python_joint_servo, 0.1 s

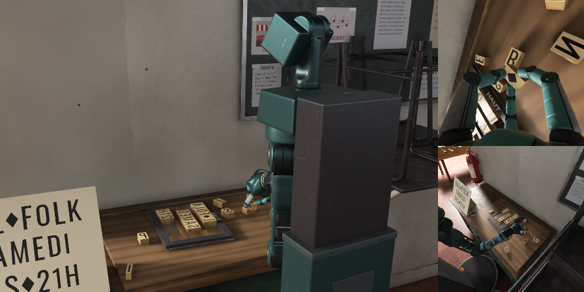R joints 32 11 115 38 -57 150, 560 -179 79, 62 -1 -78, -78 1 -62, 26, tips 0 -19 151, 20 11 152, -19 11 153. Torso joints 541. Base. Camera -847 669 765, 86 -43 -28, -45 -89 1
arm.servo_j([0.560, 0.197, 2.013, 0.656, -0.987, 2.614])
arm.gripper.move(0.026)
arm.move_thumb(0.000, -0.019, 0.151)
arm.move_index(0.020, 0.011, 0.152)
arm.move_middle(-0.019, 0.011, 0.153)
torso.move(0.541)
base.move(0.000, 0.000, 0.000)

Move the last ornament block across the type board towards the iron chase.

arm.servo_j([0.552, 0.118, 2.058, 0.673, -0.973, 2.584])
arm.gripper.move(0.011)
arm.move_index(0.015, 0.009, 0.151)
arm.move_middle(-0.015, 0.009, 0.151)
